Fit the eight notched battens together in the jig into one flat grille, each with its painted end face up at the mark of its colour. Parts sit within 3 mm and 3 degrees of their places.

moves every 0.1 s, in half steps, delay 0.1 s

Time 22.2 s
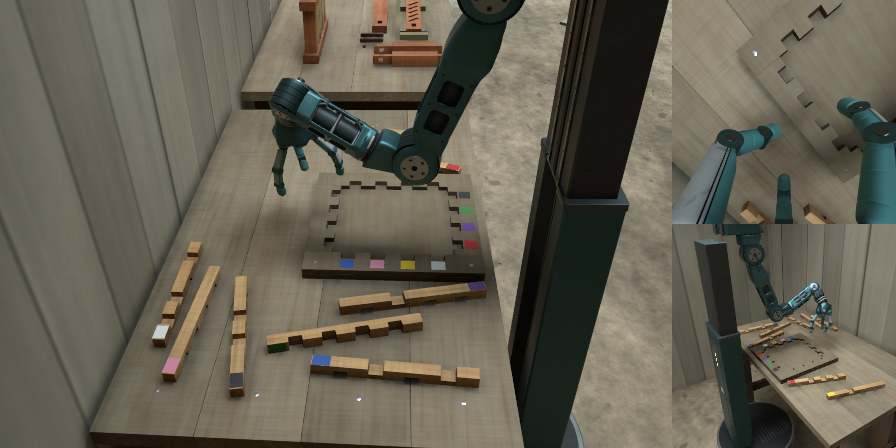C536 R477692561513598516535511407094t500487652i566538653m434538653e535663524

R468508364502414504500
R480524361500412504500
R491538366501416506500
R500544386499428506500
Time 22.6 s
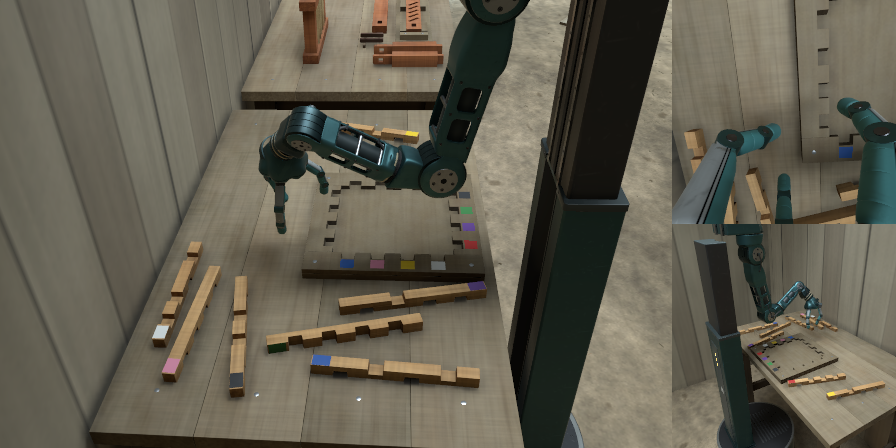C536 R469695533499597523582514445094t500487652i566538653m434538653e545666518

R504542409498442504500
R505538437498460502500
R505532461496478500500
R503518484496490500500
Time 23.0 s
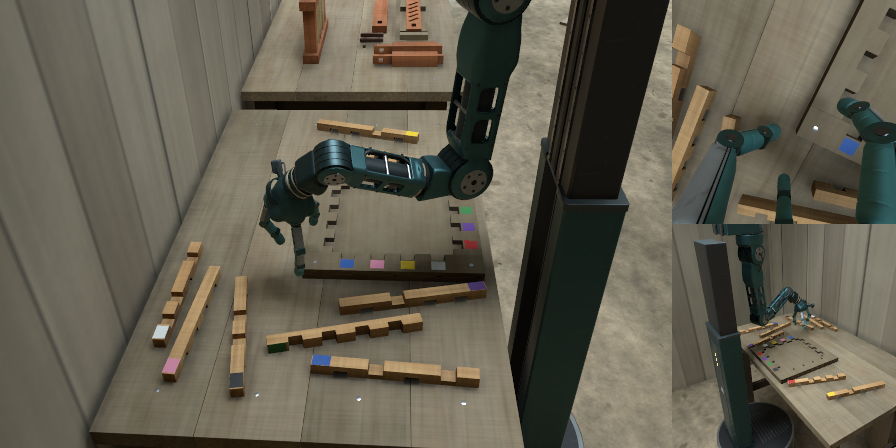C536 R470703513487597520598517486094t500487652i566538653m434538653e555667518

hold
hold
R500484498498508504500
R499468494499516508500
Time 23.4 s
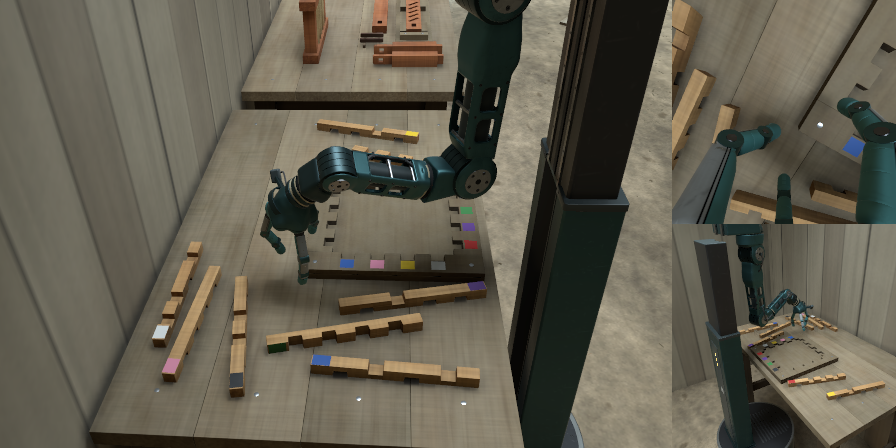C536 R470705511485597518598517490094t500487652i566538653m434538653e557667518

R499476490497528512500
R497494484493540515500
R494504478489552515500
R494504474485562513500
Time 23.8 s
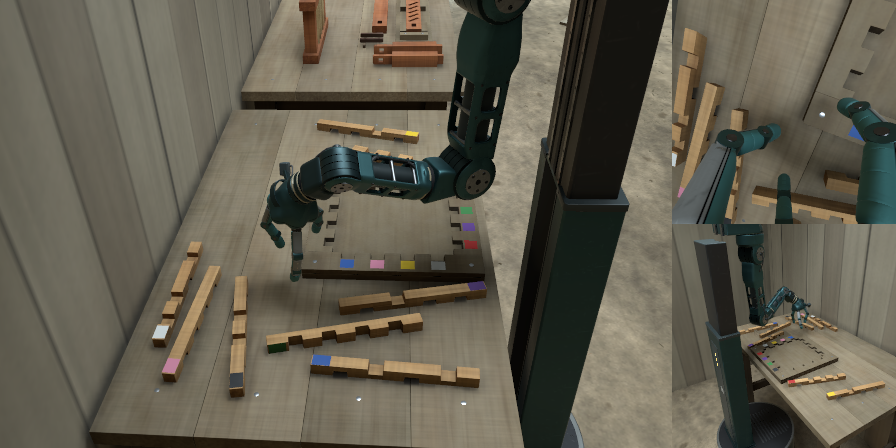C536 R470701509481596519592524470094t500487652i566538653m434538653e555667518

R494500472479568516500
R494494472474570520500
R494490472470568525500
R496488472466566525500
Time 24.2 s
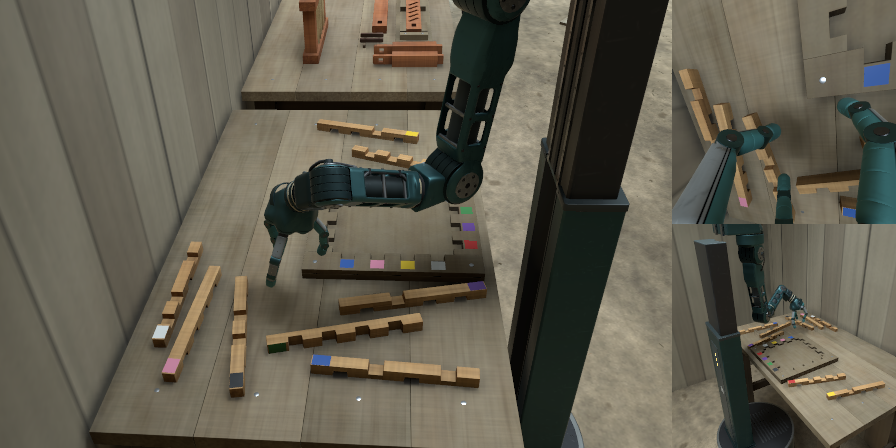C536 R468701503477596514563526427094t500487652i566538653m434538653e549666513

R496490472460566525500
R493494470454564524500
R493500470452562520500
R495508470449560516500
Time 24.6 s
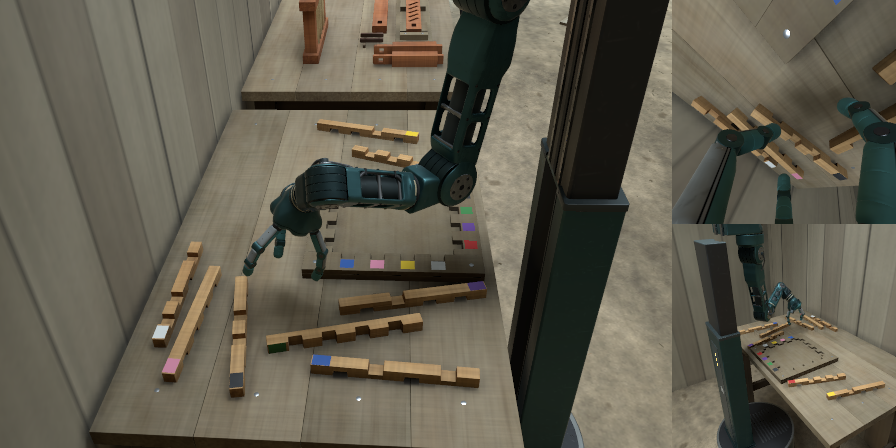C536 R467699496463593501516507401094t500487652i566538653m434538653e545666511

R495516470447558513500
R498520472445556509500
R500518472442556505500
R500514472440558501500
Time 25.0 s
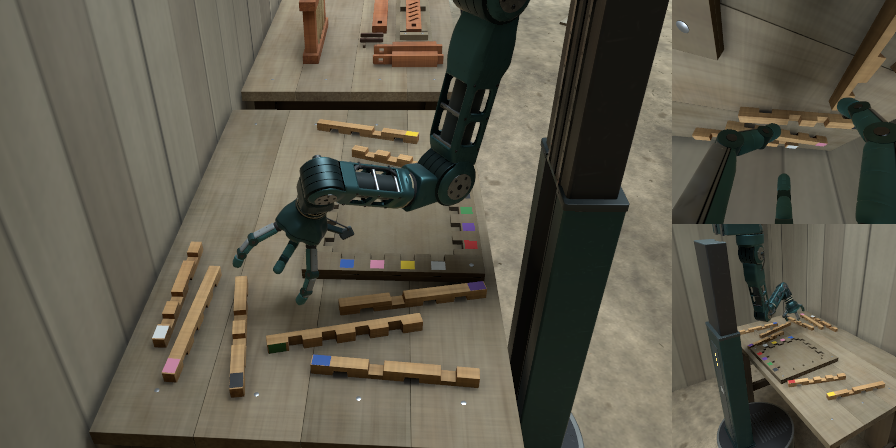C536 R466702489450585484473468409094t500487652i566538653m434538653e545666512

R502508472439558495500
R504504472441556489500
R506502471444556483500
R506500471446556477500
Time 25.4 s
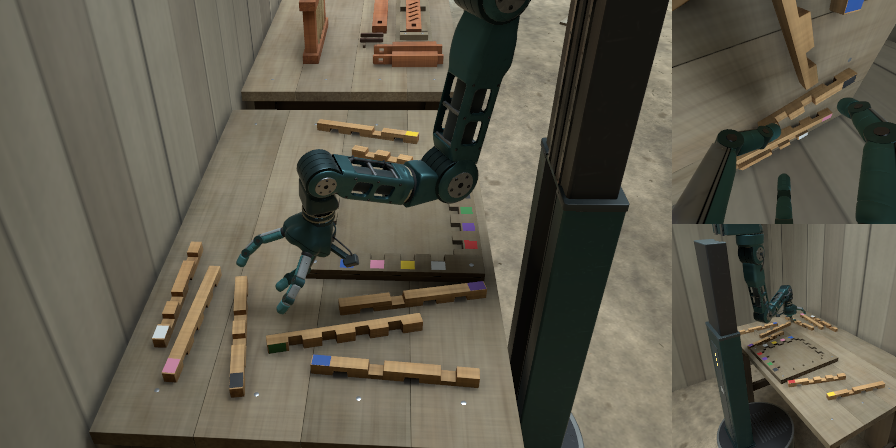C536 R466704482443577472440437451094t500487652i566538653m434538653e547666514

R508498471451558470500
R510498473457556468500
R514494473463554465500
R516490473471554462500
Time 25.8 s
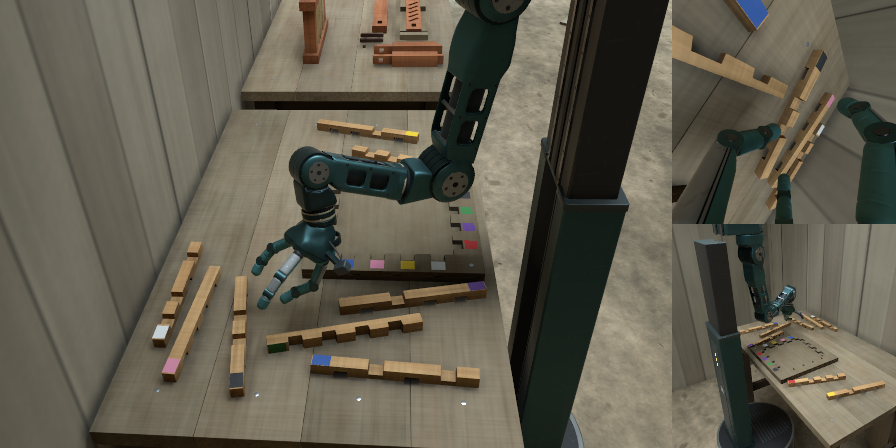C536 R468704476446578468417444505094t500487652i566538653m434538653e545666515

R516486475479554462500
R518486476483552461500
R518488476489552463500
R520494478493554462500
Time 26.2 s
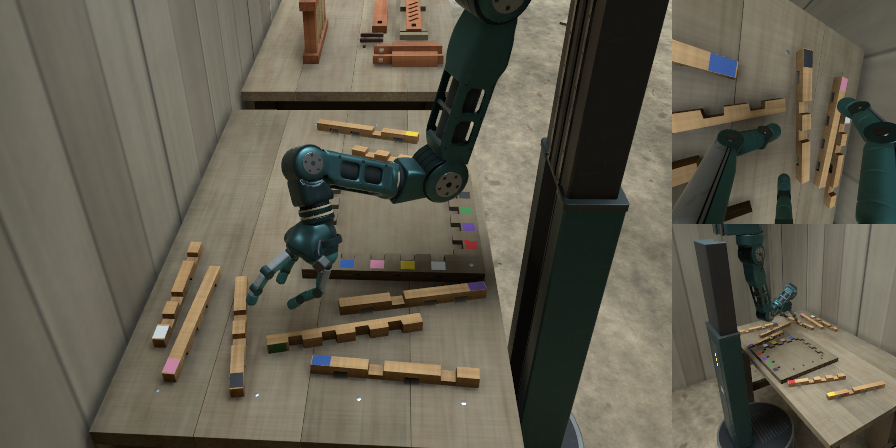C536 R472701471457586474416473548094t500487652i566538653m434538653e542665514

R522500478497556462500
R520506478501558462500
R520510478505558463500
R520516480509560465500
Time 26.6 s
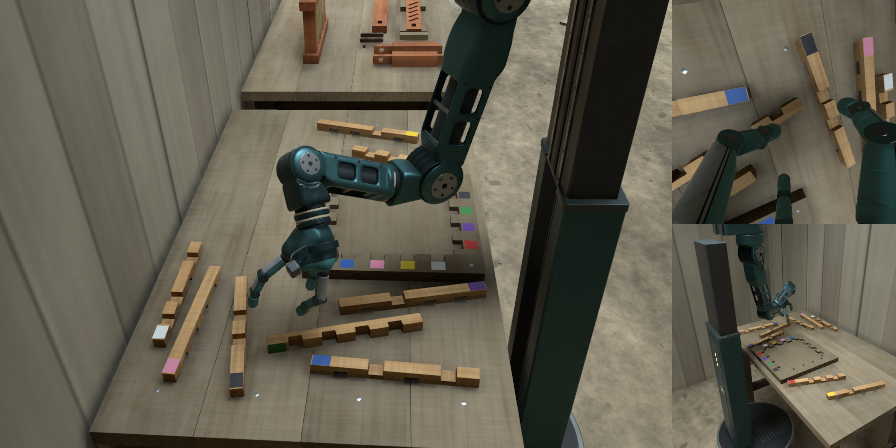C536 R477701466475596487439495579094t500487652i566538653m434538653e539664511

R519524484511554469500
R515534489512544475500
R511534493509530483500
R508528497505520492500
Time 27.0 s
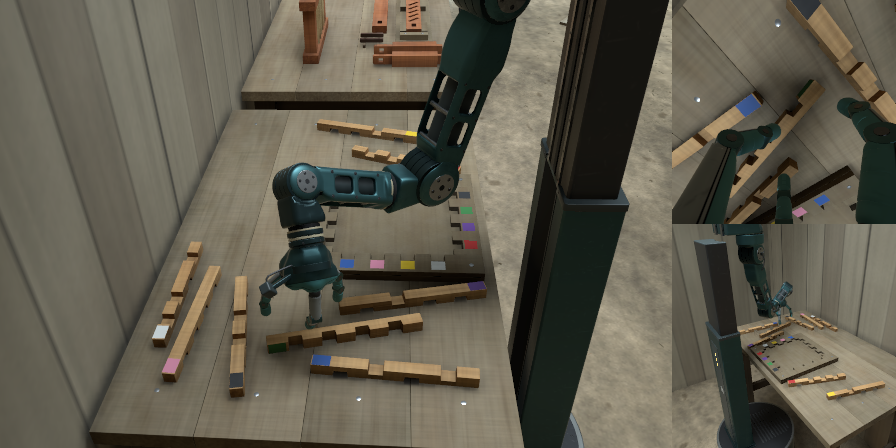C536 R481707463495600501474498597094t500487652i566538653m434538653e537663508

R504516500504510498500
hold
hold
hold
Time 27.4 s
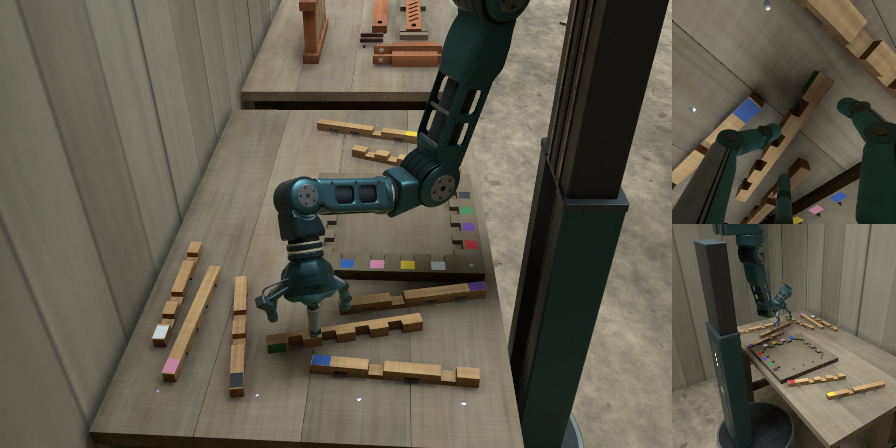C536 R483711462500600505483495598094t500487652i566538653m434538653e537663508

R498512502
R498526502
R498534502
R500536500
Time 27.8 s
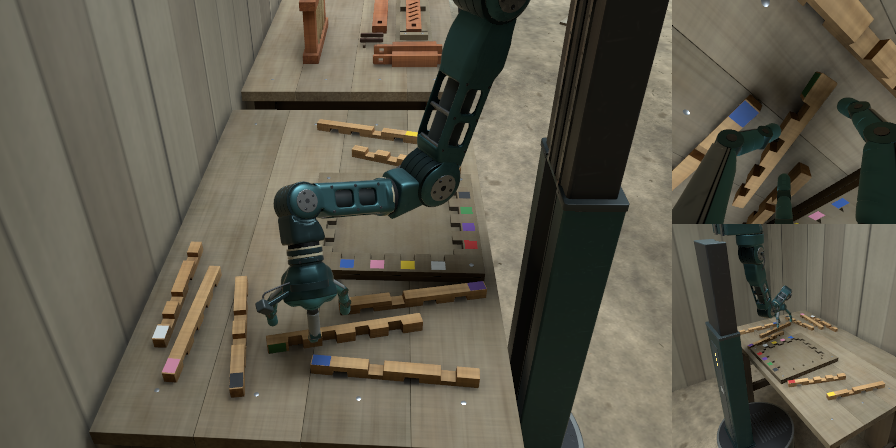C536 R482714463500600504483496598094t500487652i566538653m434538653e538663508

R500532500
R500524500
hold
hold
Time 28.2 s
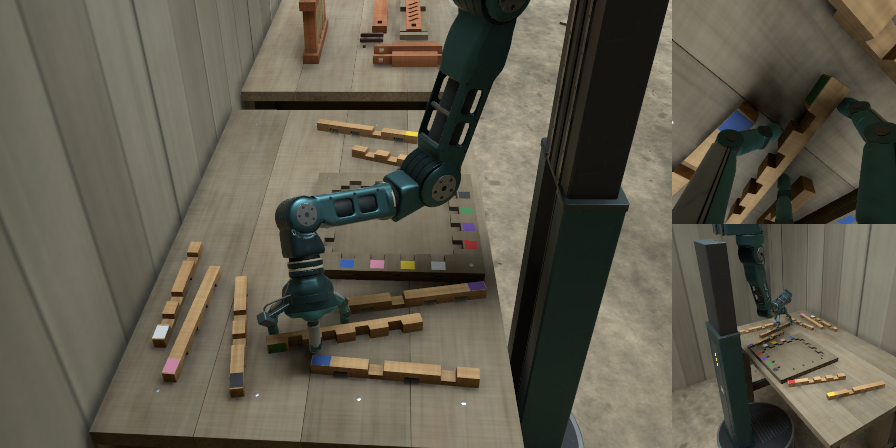C536 R482720463500600505483495598094t500487652i566538653m434538653e538664508

R500500500
hold
Rt500508498i496498500m504498500
Rt500511495i491495502m509495502
Rt500511495i491495502m509495502
Rt500510495i491495502m509495502
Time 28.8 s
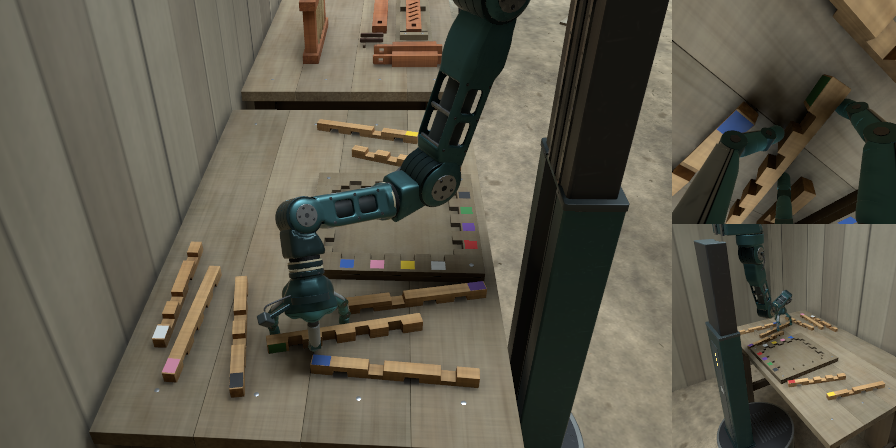C536 R482720463499600504483496598083t500493650i562536653m438536653e538664508

Rt500509496i491495501m509495501
Ri491495501m509495501
Rm508495501
Ri493496501m506496501
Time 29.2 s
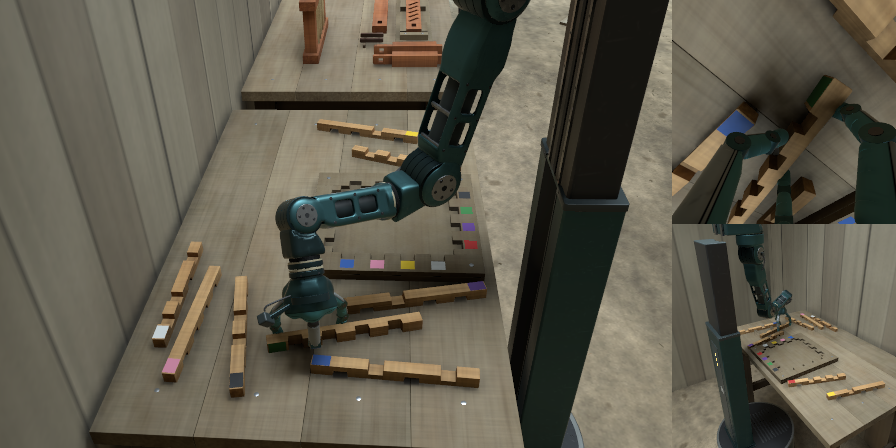C536 R482720463499600504483496598073t500497649i557533654m443533654e538664508

Ri494496501m505496501
Ri495496501m504497501
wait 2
R500488500
R500474500500502500500
R498458502
R495446508502506500500
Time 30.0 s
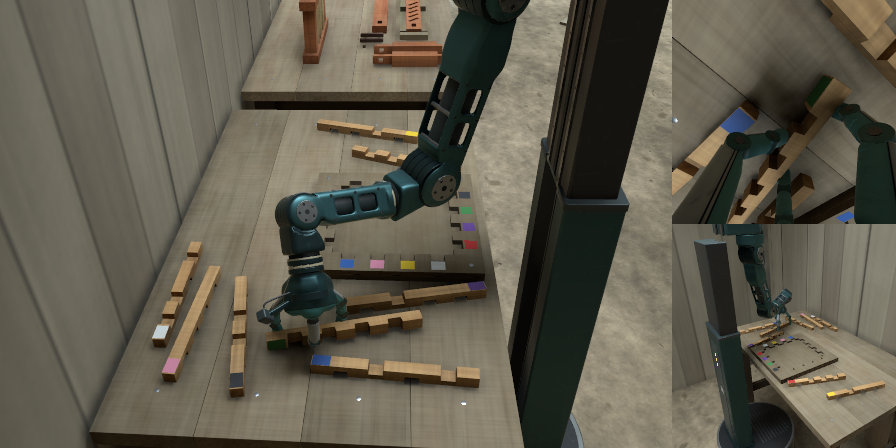C536 R482718463499600504484496599073t500497649i557533654m443533655e538664508

R482438522502516500500
R467438539500528500500
R451460564500544500500
R441486589500558498500
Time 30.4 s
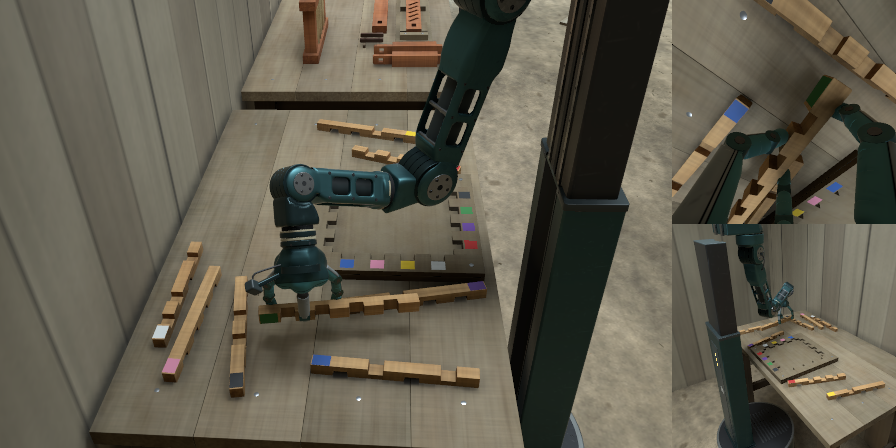C536 R478705467500600505495495600073t500497649i557533654m443533655e536663509

R435500610500570498500
R436502626502578500500
R445500635502580502500
R456500640502580500500
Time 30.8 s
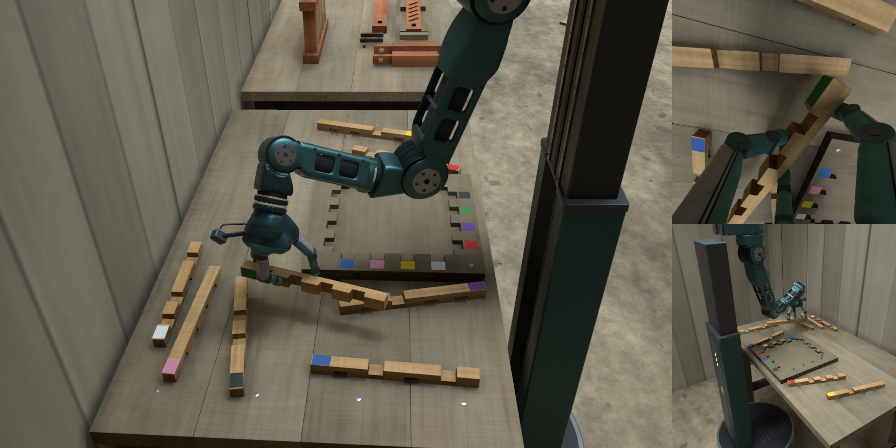C536 R465704490503600504545495589073t500497649i557533654m443533655e533663515

R468500645502580500500
R479500648504580500500
R491500649504578500500
R500502644502574500500
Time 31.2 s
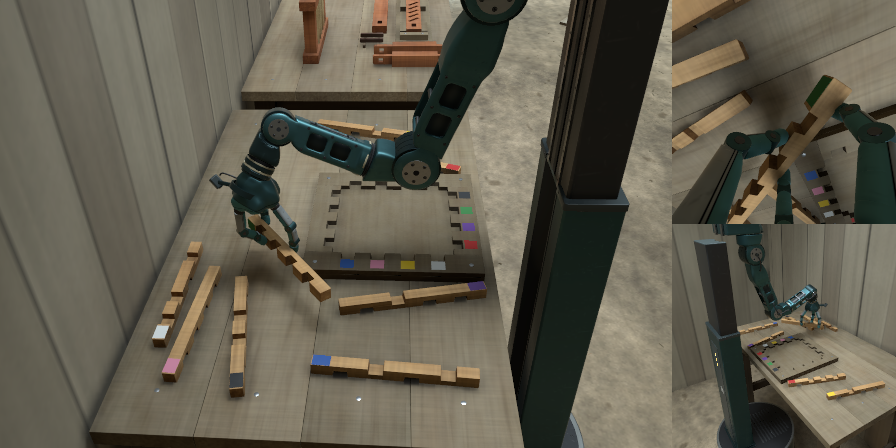C536 R457704521505600502588494548073t500497649i557533654m443533655e533663522

R509508624502564500500
R512514597502552500500
R510518565502534500500
R507520540502520500500
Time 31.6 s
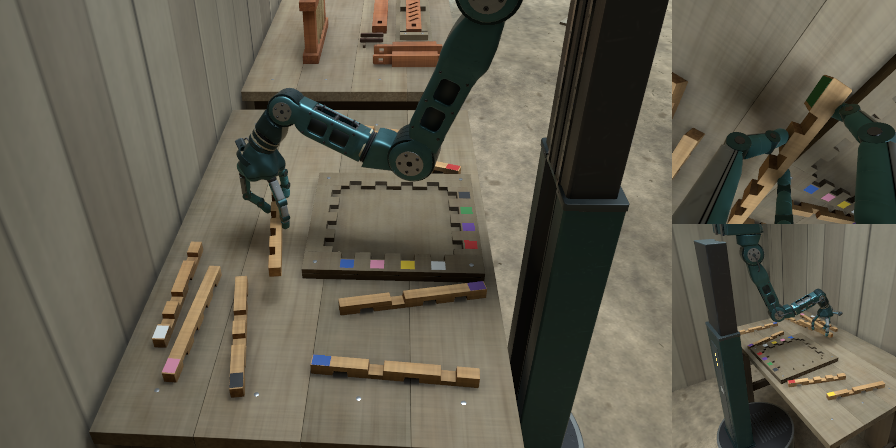C536 R458705548506600499600494501073t500497649i557533654m443533655e533662529

R504512518502510500500
R502504504
hold
hold
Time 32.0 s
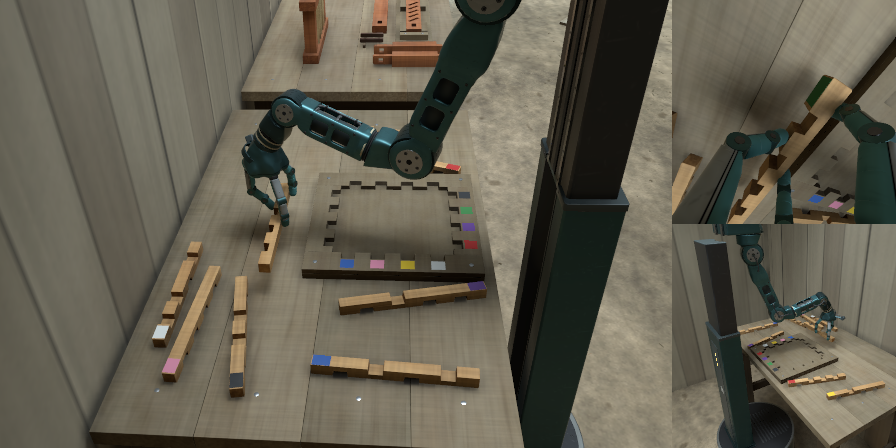C536 R459708554506600499599494491073t500497649i557533654m443533655e533662530

R500514500
R498528500500498498500
R500536500
R498536500
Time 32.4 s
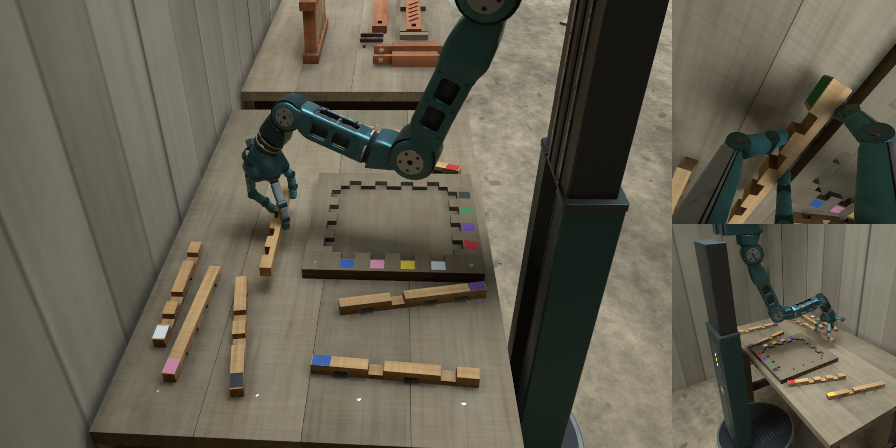C536 R459711554507600499599493492073t500497649i557533654m443533655e534662530

R500536500
R502530500
R502520500
R500512500
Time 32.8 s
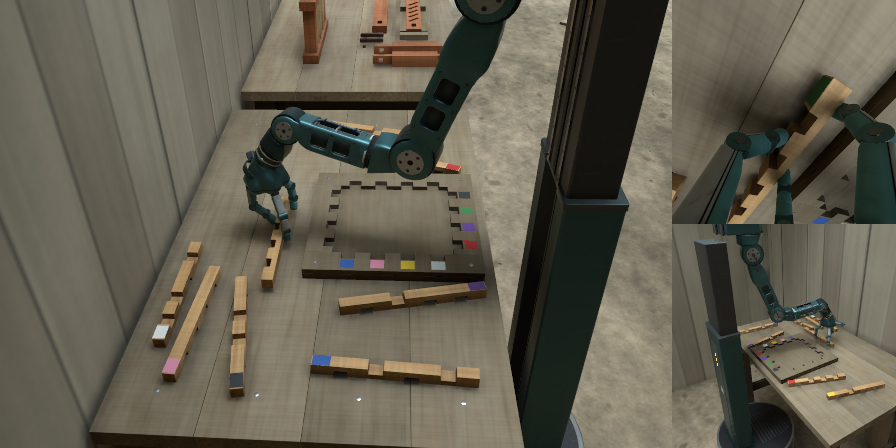C536 R459719554507600499599493492073t500497649i557533654m443533655e534663529

hold
R500502498
hold
hold
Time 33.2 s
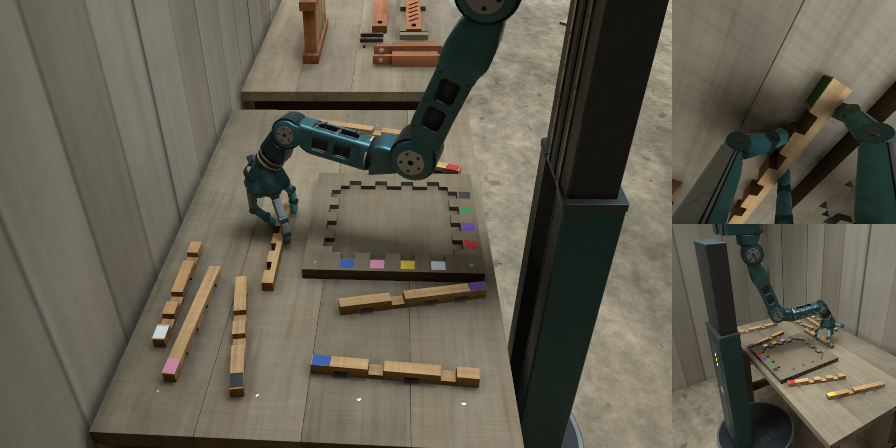C536 R459720554507600499599493492073t500497649i557533655m443533655e534663529

Rt500494501i504502500m496502500
Rt500495500
Rt500495499i505503499m495503499
Rt500493501i505503499m494503499
Rt500494503i506503499m494504499
